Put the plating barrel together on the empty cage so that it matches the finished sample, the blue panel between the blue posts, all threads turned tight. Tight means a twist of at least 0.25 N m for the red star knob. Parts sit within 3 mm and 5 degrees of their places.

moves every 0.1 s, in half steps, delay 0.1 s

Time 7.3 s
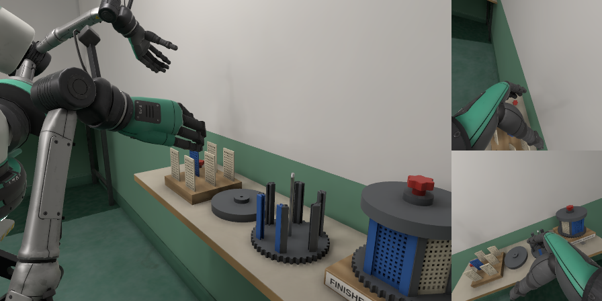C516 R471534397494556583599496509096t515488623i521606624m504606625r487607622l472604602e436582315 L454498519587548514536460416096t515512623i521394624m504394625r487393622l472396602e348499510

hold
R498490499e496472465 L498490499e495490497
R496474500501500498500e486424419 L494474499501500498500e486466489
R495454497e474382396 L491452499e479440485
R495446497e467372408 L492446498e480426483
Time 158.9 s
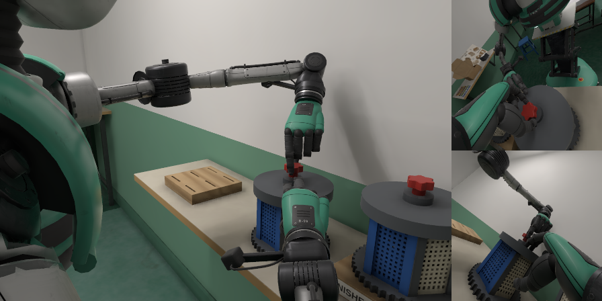C516 R530574392515555582510417554070t515504625i524589625m506589625r490540566l479539559e503566257 L536555416500600500535500594026t515481624i515425626m507455564r490457556l478458551e466515438

Ri499487500m500492499 Lt500503500i500497500m500502508r500501505l500501504
Lm499500506r500501503l501502504
L503502500500478500500m499499504r500500502l501502503
L503504500502434499500r500500502l501501503e445498560
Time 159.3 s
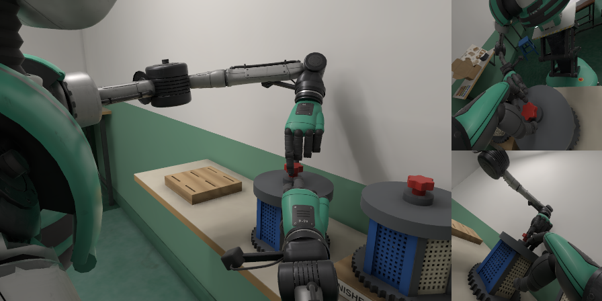C516 R530574392515555582510417554070t515504625i524589625m506589625r490540566l479539559e503566257 L536555416500600500534500594029t515484624i515422626m506457572r490459561l479461556e465515439

L500504503503398500500m500500502r500500502
L497502503500380500500r500500502
L497502500499378498500r500500502l500500501e396484571
Rm500492500 L502502499500380497500l500500501
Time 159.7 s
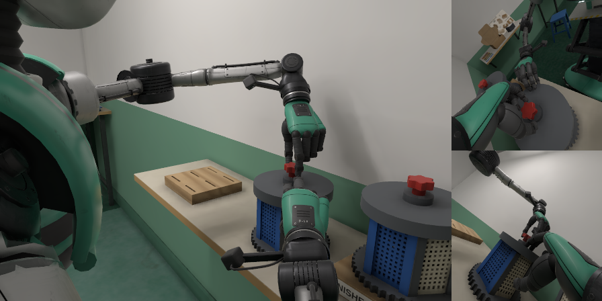C516 R530574392515555582509417554070t515504625i524589625m506589625r490540566l479539559e503566257 L536556417500600501467499594030t515484624i515422626m506456574r490459564l479461558e447514454

L502500499502384499500e427454531
L503500500500392497500r500501501
L501500502500398497500e463444502
L501500502500400497500
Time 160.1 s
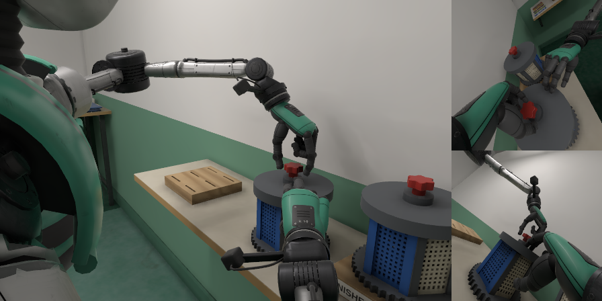C516 R530574392515555582510417554070t515504625i524589625m506590625r490540566l479539559e503566257 L536556416500600500407500537030t515484624i515422626m506457574r490460566l479461559e436505458

Ri499486501 L501498502502400499500
L503500503503398500500
L503500503504390499500
Ri499486500 L504498502504382499500
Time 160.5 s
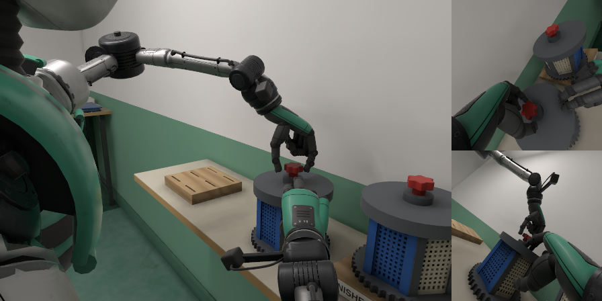C516 R530574392515555582509417554070t515504625i524590626m506590625r490540566l479539559e503566257 L536556416500600499405499468030t515484624i515422626m506457574r490460566l479461559e440496454

L504496502504378499500
L504496502504378499500e585474427
Rm500491500 L501498502506378501500
L500496500506378501500e583498418
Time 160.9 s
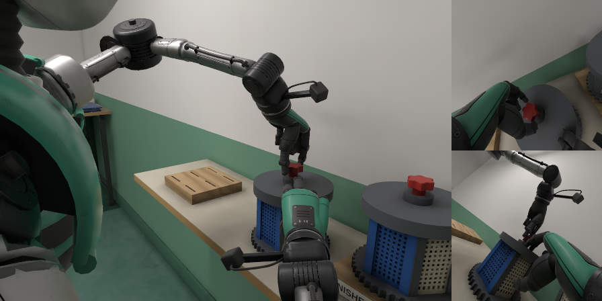C516 R530574392515555582509417554070t515504625i524589626m506589625r490540566l479539559e503566257 L536556416501600498450499413030t515484624i515422626m506457574r490460566l479461559e455491441

Ri499486499 L502498499504378502500
L502498499503378500500e569510413
L502500499501378502500
L502496499503396500500e548526435
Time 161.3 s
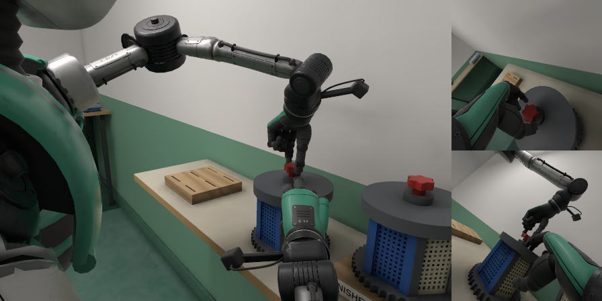C516 R530574392515555582509417554070t515504625i523589625m506589625r490540566l479539559e504567257 L536556416501600500532499405030t515484624i515422626m506456574r490460566l479461559e469494426

L502498499501440502500
hold
Rm500492500 L500502500498498501500
Ri500487500
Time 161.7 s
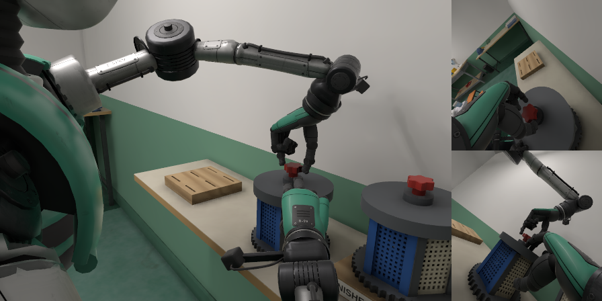C516 R530573392515555582509417554070t515504625i523589625m506589625r490540566l479539559e503566257 L536555416501600500564500423030t515484624i515422626m506457574r490460566l479461559e473497421

Lt500498500i500502500
Lt500492500i500508500
Lt500488500i500513500
Lt500488500i500512500
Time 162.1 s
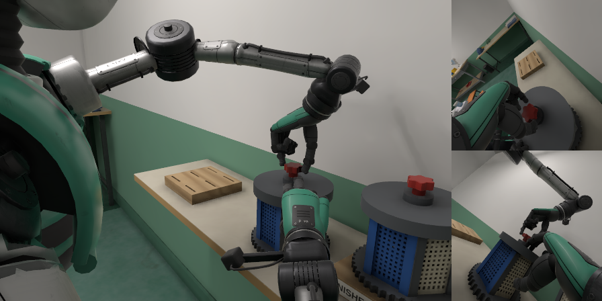C516 R530574392515555582509417554070t515504625i524589625m507589625r490540566l479539559e503566257 L536555416500600500564499423021t515479625i515429626m506457574r490460566l479461559e473497421

Ri499487500 Lt500498499i500502499
Lt501492497i501506497m500500498r500499498l500499498
Lt501485496i502513496m500500497r500500497l501500497
Rm499492499 Lt501483496i502514496m500500497r500500497l501500497
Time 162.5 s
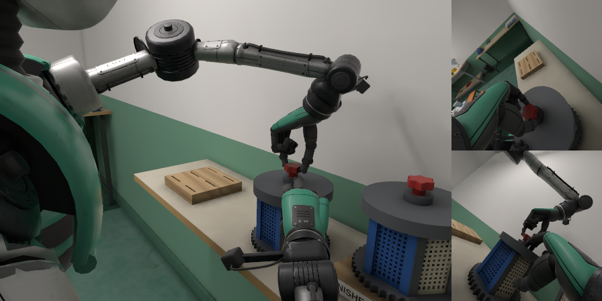C516 R530574392515555582509417554070t515504625i524589625m507589625r490540566l479539559e503566257 L536556416500600500564499423020t515479624i515431625m506456573r490460565l479461558e473497421

L501500502500502500500t501482496i502516496m500500497r500500497l501499498
L500500503500534500500m500500497r500500497l501500498
L501502504500574500500t502482496m500500497r500500497l500500498
L500502503498602501500i502515496m500500497r500500497l500500498e452460552
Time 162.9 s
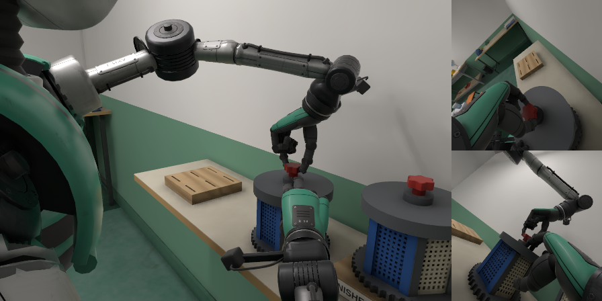C516 R530574392515555582509417554070t515504625i524589625m506590625r490540566l479539559e503566257 L536555416501600500552499415019t515478624i515432625m506456569r490460561l479460555e470494425

L500502503498608501500
Rm500492500 L501504504498610501500t500482496i502514496m500500497r500499497l500499498e437468562
L501506504498610501500
L498506504498612501500m500500497l500499498
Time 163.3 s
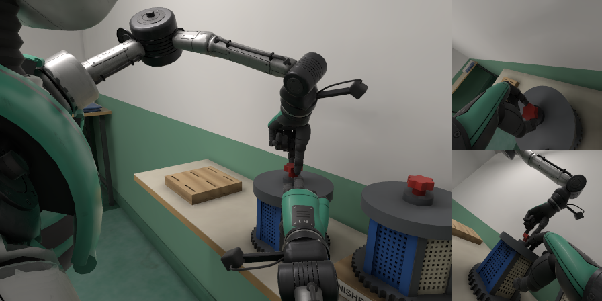C516 R530574392515555582509417554070t515504625i524589625m506590625r490540566l479539559e504566257 L536555416501600500471500404019t517479624i515433625m506456565r490459557l479460552e458488436

L498508504498612501500e424510574
L500508503498612501500t497481496m500499498r499499499l500499499e424518569
Rm500491500 L500510503497610503500e428528563
L498510504497610503500e436540557
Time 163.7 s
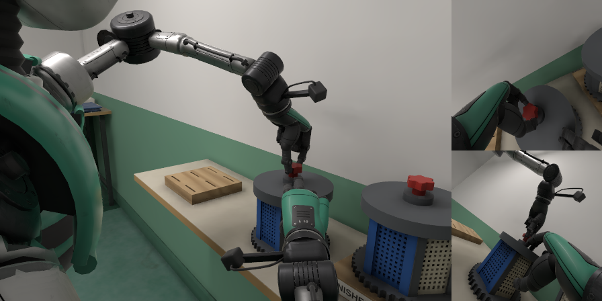C516 R530574392515555582509417554070t515504625i524590625m506590625r490540566l479539559e503566257 L536555415500600500413500451019t518478624i515432625m506455563r490458556l478458551e443491449

L498510504497608503500t496482496i502515496r500498499e446546548
L498510504497604500500e463550537
L500510503496600501500
Ri499486500m500491499e502498499 L500510503496600501500e502572522
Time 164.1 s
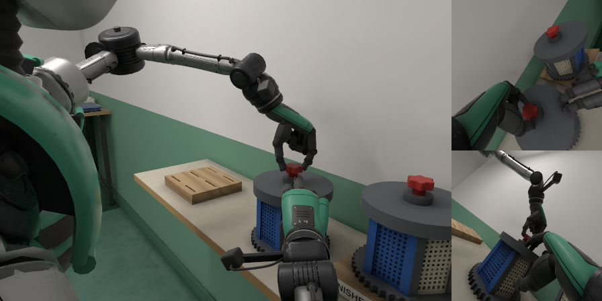C516 R530574392515555582509417554070t515504625i524590625m506590625r490540566l479539559e503566257 L536554415501600501401501512019t517476624i515431625m506455563r490457556l478458551e436500457

L500510503497604503500t497485496i503517496e524582511
L501510504497606503500e542576497
L503508503497610503500e556552480
L503508503496612501500e574534464
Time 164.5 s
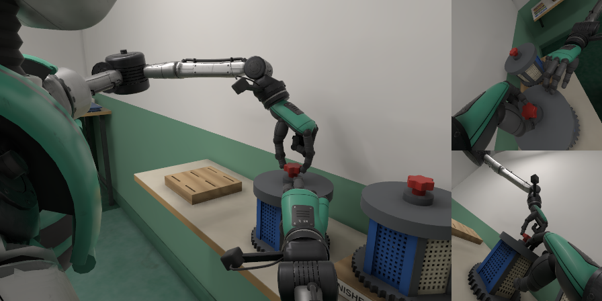C516 R530574392515555582509417554070t515504625i523589625m506589625r490540566l479539559e503566257 L536555416501600501438500579019t515476624i515430625m506455563r490457556l478458551e443513457

L503506503496612501500e585522449
Ri500486501 L503504503497612503500
L504504502498612501500e596500418
L504502502498596501500
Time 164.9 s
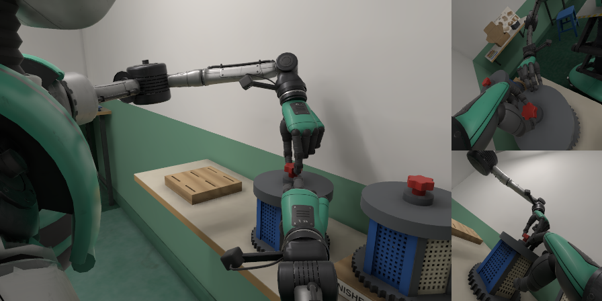C516 R530574392515555582510417554070t515504625i524590626m506589625r490540566l479539559e503566257 L536555416501600500501500600019t515476624i515430625m506455563r490457556l478458551e460516445

L504502502500556503500
Ri499485500
Rm500491500 L503502500501504502500
hold
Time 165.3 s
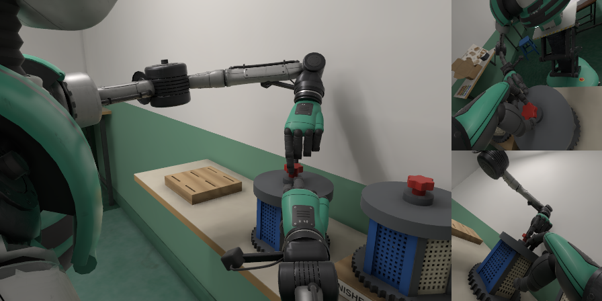C516 R530574392515555582510417554070t515504625i524589626m506589625r490540566l479539559e504566257 L536555416501600499534500594019t515476624i515430625m506455563r490457556l478458551e466515439

Ri499485499 Lt499487497i502515496
Lt499495499i501506499
Lt500501500i500499500
Lt500501500i500499500
Ri500486500 Lt500502500i500498500
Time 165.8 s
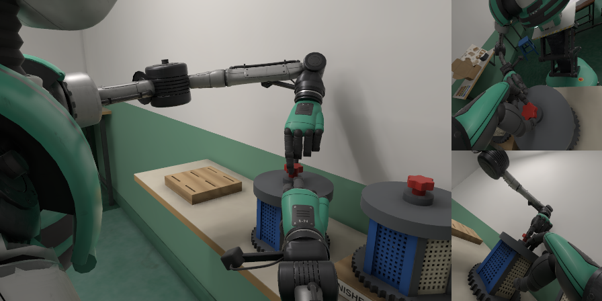C516 R530573392515555582510417554070t515504625i524589625m506589625r490540566l479539559e503566257 L536555416501600500535500594021t515478624i515428625m506455563r490457556l478458551e466515438

Lt500502500i500498500
Lt500504500i500496500m500500501
Lt500505500i500496500m500501505r500501502l500501501
Lm500500506r500502506l501502505
Ri499487499 Lm500500506r500502504l500502504
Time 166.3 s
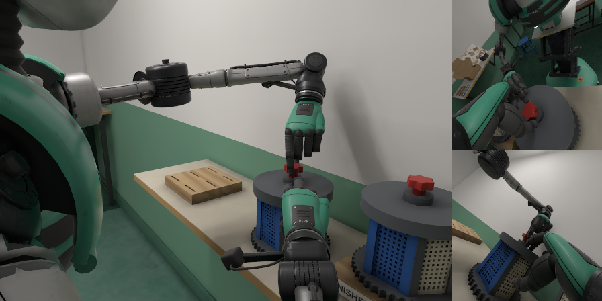C516 R530573392515555582510417554070t515504625i524589625m507589625r490540566l479539559e503566257 L536556416500600500535500594027t515482624i515424625m506456566r490457557l478459552e466515438

L501502502500496500500m500500506r500502506l501502504
Rm500492499 L501504502500462500500m500501505r500501505l501501503
L501504502502416499500e431498574
L498504501502386499500l500500502
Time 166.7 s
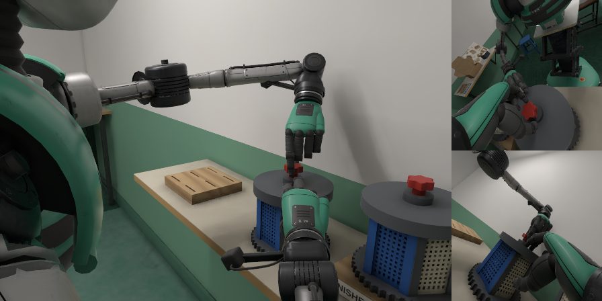C516 R530574392515555582510417554070t515504625i524589625m507590625r490540566l479539559e504566257 L536556416500600500519500598029t515484624i515423625m506457573r490460564l479461557e460515445

L498502501500378500500m500500501r500500501e396486579
Ri499487501 L500502500500380500500r500500501l500500501
L502500499499380498500l500499501e416464542
L502500499500386497500e432446524
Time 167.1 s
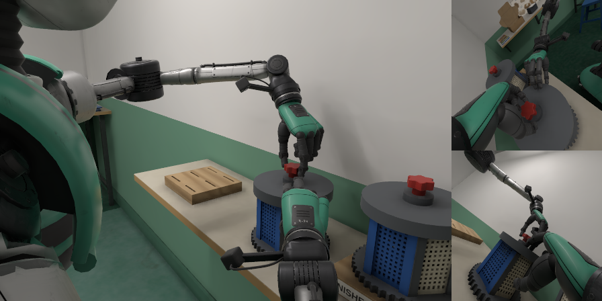C516 R530574392515555582510417554070t515504625i524589625m507589625r490540566l479539559e504566257 L536556417499600501441499581029t515484624i515423625m506457574r490460566l478461559e442511457

Ri499486500 L501500502500394497500
Rm500491500 L501498502502400499500
L501500502502402499500
L504498502503402497500e510438474
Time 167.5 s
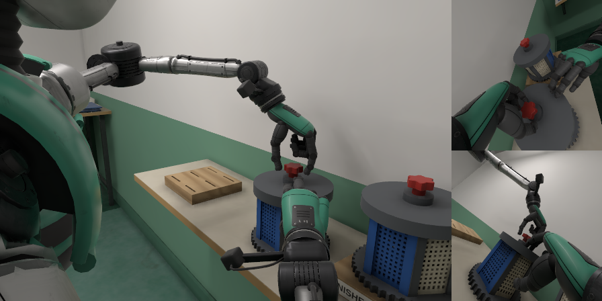C516 R530574392515555582510417554070t515504625i524589625m507589625r490540566l479539559e504566257 L536556416499600499401500514029t515484624i515423625m506457574r490460566l478461559e436501457

L503500503503394497500
L503498503504386499500
L503498503504380499500e569454436
L504496502504378499500
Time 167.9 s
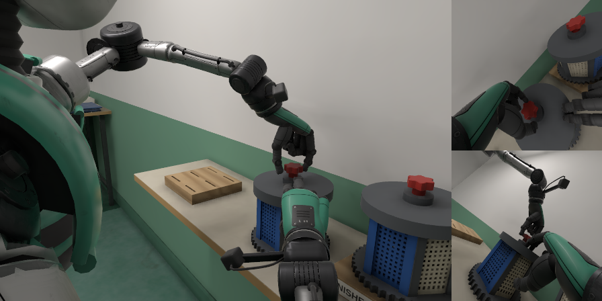C516 R530574392515555582510417554070t515504625i524589625m507589625r490540566l479539559e503566257 L536556416500600498413500451029t515484624i515423625m506457574r490460566l478461559e444491449

L503496503506376501500
L503496500504378502500e586492415
L502496499504378502500
L502496499504378502500
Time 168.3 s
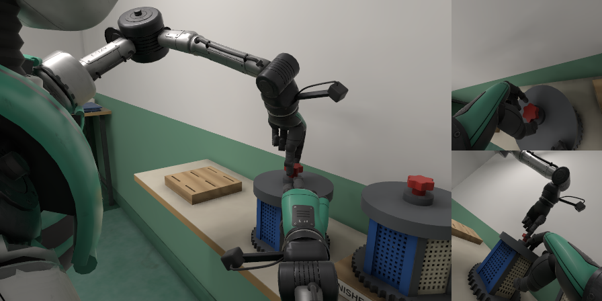C516 R530574392515555582510417554070t515504625i524589625m507589625r490540566l479539559e503566257 L536556416501600499478499402029t515484624i515423625m506457574r490460566l478461559e460488433

Rm499492500 L502498499503378500500e567534428
L502500499503380500500
L500500497501412502500
hold
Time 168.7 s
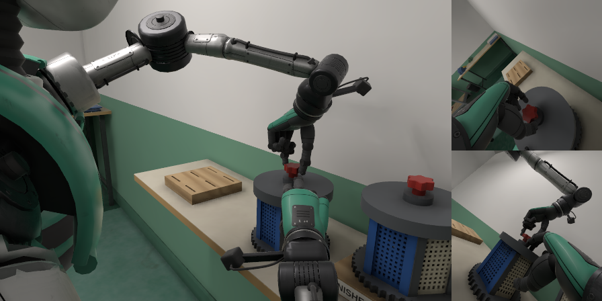C516 R530574392515555582510417554070t515504625i524589625m506590625r490540566l479539559e503567257 L536556416501600500557499418029t515484624i515423625m506457574r490460566l478461559e472496422

Rm500491500 L501500502500490500500
L501500502500500500500
hold
Lt500496500i500504500
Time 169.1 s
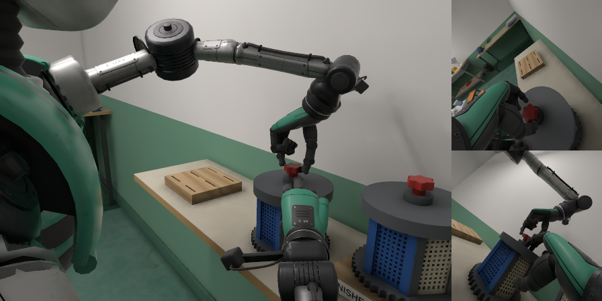C516 R530574392515555582509417554070t515504625i523589625m506589625r490540566l479539559e503566257 L536556416501600500565499424029t515484624i515423625m506457574r490460566l478461559e472496421

Lt500490500i500509500
Lt500488500i500512500
Lt500495500i500507500
Lt500497499i500502499m500500499
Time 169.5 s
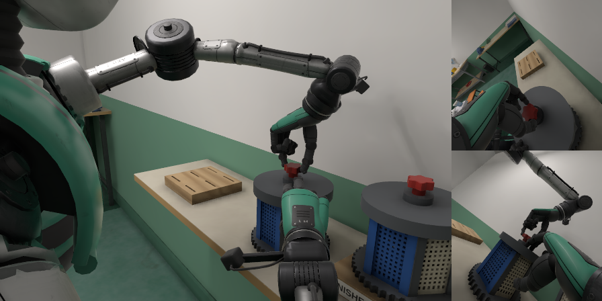C516 R530574392515555582509417554070t515504625i524589625m506590625r490540566l479539559e504566257 L536556416501600500564499423020t515479625i515431626m506457574r490460566l478461559e473496421

Lt501490497i501508497m500500497r500500497l501500498
Lt502483496i502514496
Lm500500497r500500497l501500497
L501500502500512500500t501482496i502515496m500500497r500500497
Rm500491499 L501502504500550500500t501482496m500500497l501500498
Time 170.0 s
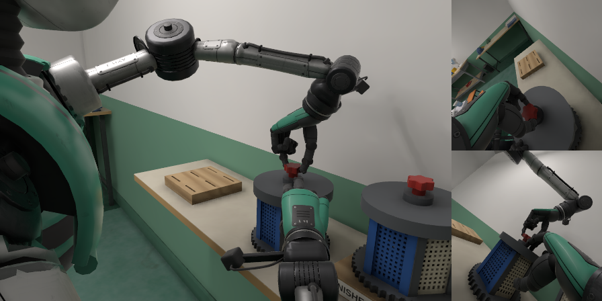C516 R530574392515555582509417554070t515504625i524589625m506590625r490540566l479539559e504567257 L536556416501600500564499423019t515478624i516432625m506457571r490460563l479461557e472496421

L501502504498586501500m500500497r500500497l500500498e460460540
Ri500486499 L501502504498606501500m500500497l500500498
L501504504498610501500m500500497r500499497l500500498
L499506506498610501500e433474567
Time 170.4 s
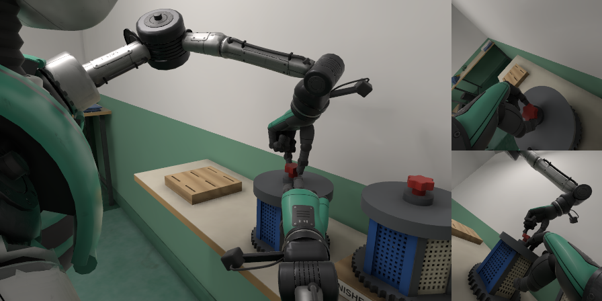C516 R530574392515555582509417554070t515504625i524589625m506589625r490540566l479539559e504566257 L536555416501600499511499401019t516479624i516433625m507456567r490460560l479460554e463489431

Ri499486500 L499506506498610501500m500500497r500499498l500499498
L498506504498612501500
L500508503498612501500t498481496m500499498r500499498e424514574
Rm500491500 L500510503498612501500e424522569
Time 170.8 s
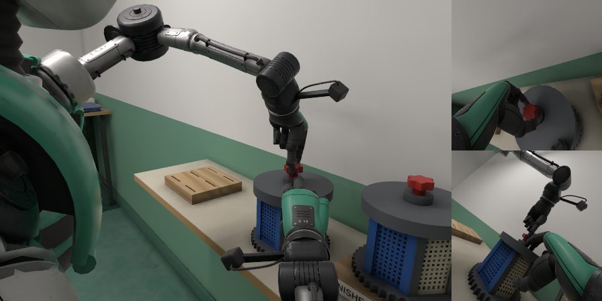C516 R530574392515555582510417554070t515504625i524590625m506590625r490540566l479539559e504566257 L536555416500600499439500421019t518479624i516433625m507456564r490459557l478459552e449488444

L498510504498610501500t497482496m500499499r499499499l500499499e431532561
L498510504497610503500e439542555
L498512504497608503500
L498512504496602501500
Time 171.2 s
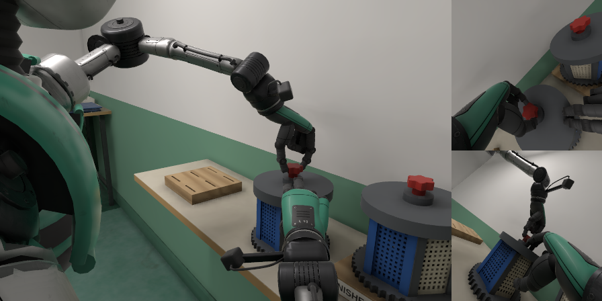C516 R530574392515555582510417554070t515504625i524590625m506590625r490540566l479539559e504566257 L536555415500600500400500493019t518477624i516431625m507455562r490458556l478458551e437495454

L500510503496600501500
Rm500491499 L501510502496600501500e508582519
L500510503496602501500e528582509
L501510504496604501500
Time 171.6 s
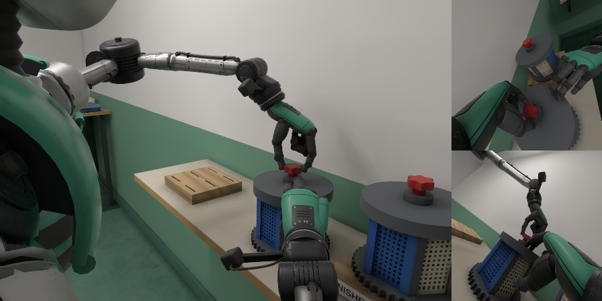C516 R530574392515555582510417554070t515504625i524589625m506590625r490540566l479539559e503566257 L536555416501600500413500549019t516477624i515431625m507455562r490458556l478458551e438509458

L501508502498608501500
Ri499486501 L503508503498612501500
L503506503497612503500t497485496i502517496r500499499e588518444
Rm500491500 L503506503497612503500
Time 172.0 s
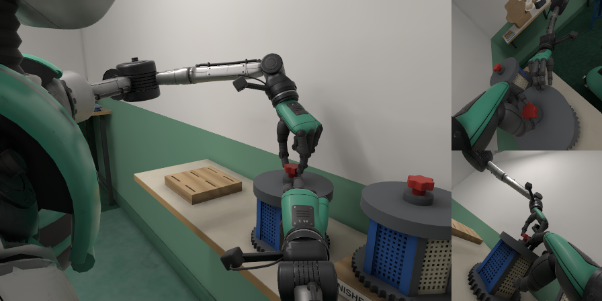C516 R530574392515555582510417554070t515504625i524589626m506589625r490540566l479539559e503566257 L536555416501600500469500595019t516476624i516431625m507455562r490458556l478458551e452515452

L504504502498612501500e596496412
Ri499485500 L504502502498586501500
L504502502500544503500
hold
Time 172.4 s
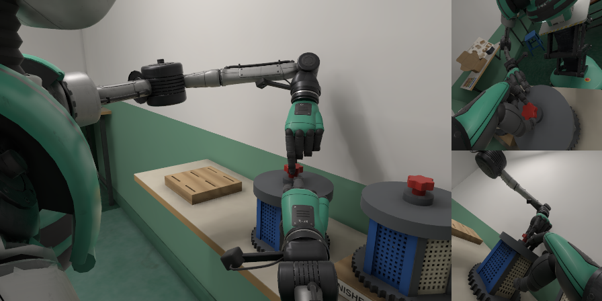C516 R530574392515555582510417554070t515504625i524589626m506589625r490540566l479539559e503566257 L536555416501600499532500595019t515476624i516430625m507455562r490457556l478458551e466515439

hold
Ri499486499 Lt499486497
Lt500493499i501508499
L504502499500500500500t501500500i500499500
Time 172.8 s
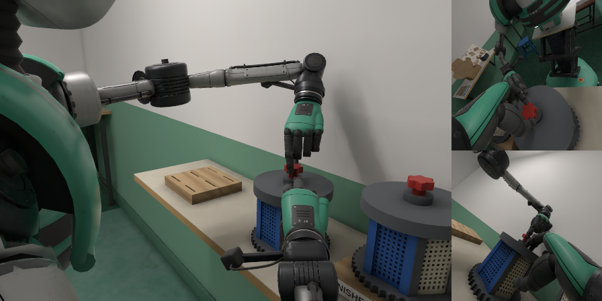C516 R530574392515555582510417554070t515504625i523589625m506589625r490540566l479539559e503566257 L536555416500600499534500594021t515477624i516429626m507455562r490457556l478458551e466515438

Lt500501500
L503504500t500502500i500499500
Lt499502500i500498500
Lt499503500i500497500
Ri500486500 Lt500505500i500495500m500501505r500501502l500501501
Lm500502507r500502506l501502505
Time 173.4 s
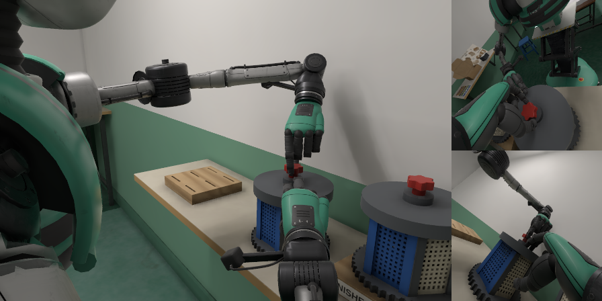C516 R530574392515555582510417554070t515504625i523589625m506589625r490540566l479539559e503566257 L536556416500600499534500594025t514480624i516426626m507455563r490457556l478458551e466515438

Lm500502508r500501504l500501504
Lm500500506r500501507l500501503
L503502500502470499500m500499504l501502503
L503504500503426500500m500499503r500501505l501501503e435496566
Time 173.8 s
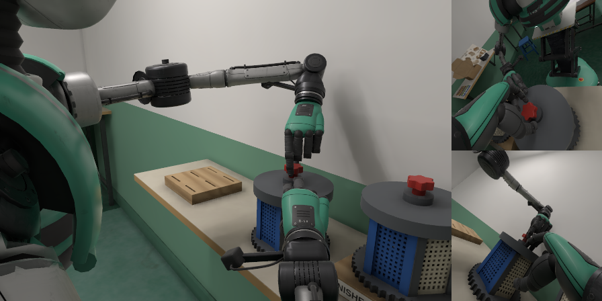C516 R530574392515555582510417554070t515504625i524589625m507589625r490540566l479539559e503566257 L536556416501600500529500596029t515484624i516423626m507457572r490460564l478461556e465515440

Ri499486500 L500504503501390502500r500500502
L498502501500378500500l500500501e396484581
Rm499492499 L500500500500378497500l500500501
L500502500500380497500l500500501
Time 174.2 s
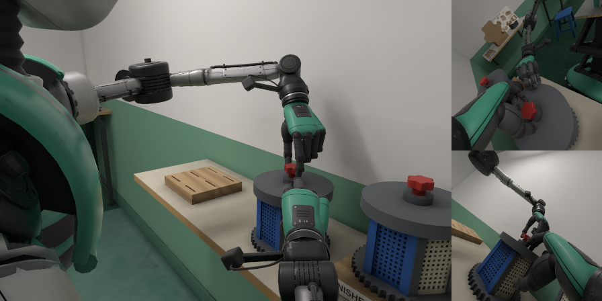C516 R530573392515555582510417554070t515504625i524589625m507589625r490540566l479539559e503566257 L536556416500600501462499593029t515484624i516423626m507456574r490460566l478461558e446512455

L500502500500386497500e426454529
Ri499486500 L501500502500396497500
L501498502500402497500
L501500502502404499500e487448490
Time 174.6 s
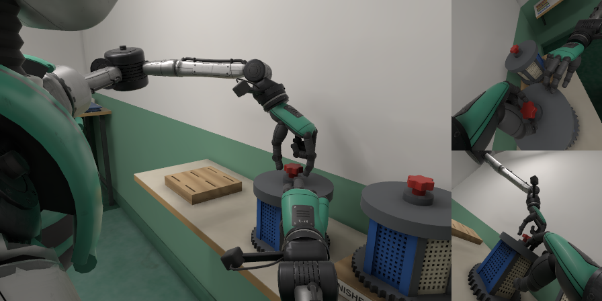C516 R530574392515555582510417554070t515504625i524589625m506589625r490540566l479539559e504566257 L536556416500600500409500542029t515484624i516423626m507456574r490460566l478461559e436503458

Rm500492500 L504500502502402499500e507440477
L504498502502398499500e527436463
L503500503504388499500
Ri499486500 L503496503504382499500e563452441
